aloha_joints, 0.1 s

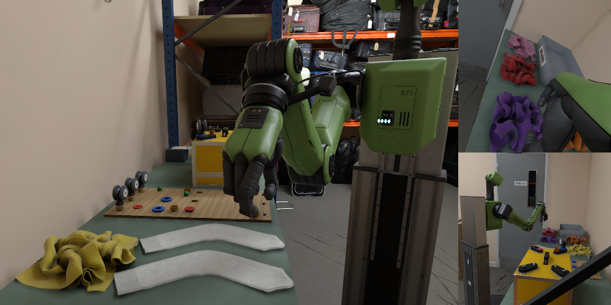R joints 56 -7 85 -106 -5, 663 -87 238, -3 1 -100, 99 17 -3, 28, tips 17 17 107, 16 76 108, 6 44 74, -10 40 66. Torso joints 674. Base. Camera 973 92 391, -79 -58 -20, -59 80 0
[0.982, -0.121, 1.476, -1.847, -0.084, 0.29, 0.017, 0.017, 0.107, 0.016, 0.076, 0.108, 0.006, 0.044, 0.074, -0.010, 0.040, 0.066, 0.674, 0.000, 0.000, 0.000]

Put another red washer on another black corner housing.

[0.965, -0.056, 1.439, -1.840, 0.021, 0.29, 0.016, 0.017, 0.107, 0.016, 0.076, 0.108, 0.006, 0.044, 0.074, -0.010, 0.040, 0.065, 0.674, 0.000, 0.000, 0.000]
